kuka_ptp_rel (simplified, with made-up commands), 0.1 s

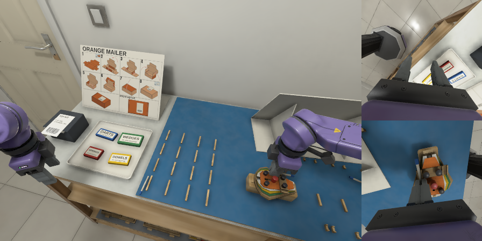R joints 132 61 39 120 75 85 124, 432 -282 91, -1 -4 -100, -98 18 0, 4. L joints 149 104 42 128 -44 -134 11, 358 399 146, 0 0 -100, 93 37 0, 50. Torso joints 726. Base. Camera 131 5 623, 69 4 -72, 6 -100 0

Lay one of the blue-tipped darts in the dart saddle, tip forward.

R: PTP_REL {A1 0.03, A2 0.09, A3 -0.03, A4 0.13, A5 -0.18, A6 -0.13, A7 0.20}
R: GRIP(19.5)
L: PTP_REL {A1 0.02, A2 -0.05, A3 -0.05, A4 -0.04, A5 -0.03, A6 0.06, A7 -0.04}
